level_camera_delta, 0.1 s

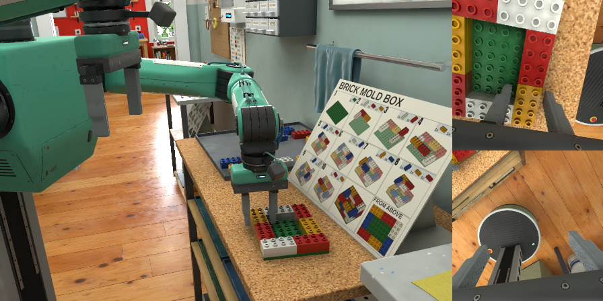R -167 145 584, 0 100 0, -18 0 -98, 110. L 52 424 757, 0 100 0, -99 0 -12, 44. Base. Camera 451, -2 33 94, 100 5 0

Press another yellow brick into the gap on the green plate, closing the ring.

R500500500500500500500 L500500500500500500501 B500500500
